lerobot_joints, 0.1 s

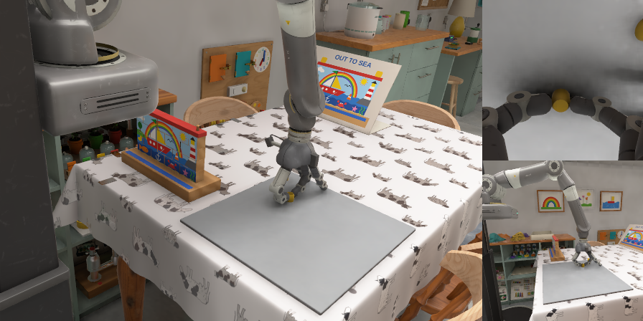R joints 11 70 5 89 -18 25 -4, 613 -68 18, 0 0 -100, 100 -1 0, 20, tips 0 -25 156, 30 119 162, 0 19 158, -30 119 162. Torso joints 936. Base. Camera -275 -646 612, 68 59 -43, 68 -73 8
{"j1.pos": 10.6, "j2.pos": 70.2, "j3.pos": 4.6, "j4.pos": 88.6, "j5.pos": -17.8, "j6.pos": 25.2, "j7.pos": -4.0, "grip.pos": 13, "thumb_x.pos": 0.0, "thumb_y.pos": -25.0, "thumb_z.pos": 156.2, "index_x.pos": 30.3, "index_y.pos": 119.0, "index_z.pos": 162.0, "middle_x.pos": 0.0, "middle_y.pos": 18.5, "middle_z.pos": 157.5, "ring_x.pos": -30.3, "ring_y.pos": 119.1, "ring_z.pos": 161.9, "t1.pos": 935.6, "forward.pos": 0.0, "left.pos": 0.0, "turn_left.pos": 0.0}

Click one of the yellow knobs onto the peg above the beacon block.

{"j1.pos": 10.5, "j2.pos": 70.1, "j3.pos": 4.6, "j4.pos": 88.8, "j5.pos": -17.8, "j6.pos": 25.0, "j7.pos": -3.9, "grip.pos": 11, "thumb_x.pos": 0.0, "thumb_y.pos": -23.0, "thumb_z.pos": 156.1, "index_x.pos": 30.3, "index_y.pos": 124.0, "index_z.pos": 158.1, "middle_x.pos": 0.0, "middle_y.pos": 15.5, "middle_z.pos": 157.5, "ring_x.pos": -30.3, "ring_y.pos": 124.1, "ring_z.pos": 157.9, "t1.pos": 935.6, "forward.pos": 0.0, "left.pos": 0.1, "turn_left.pos": 0.0}
